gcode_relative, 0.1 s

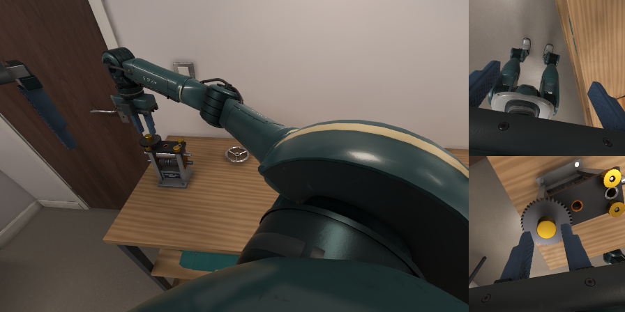R 617 -309 241, 0 0 -100, -93 -36 0, 35. L 351 -32 445, 0 0 -100, 0 -100 0, 110. Base. Head -54 41. Camera 78 -68 573, 44 -61 -66, -81 -58 0

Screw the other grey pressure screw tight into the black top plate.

T1 G91 G1 X-0.9 Y-0.1 Z0.1
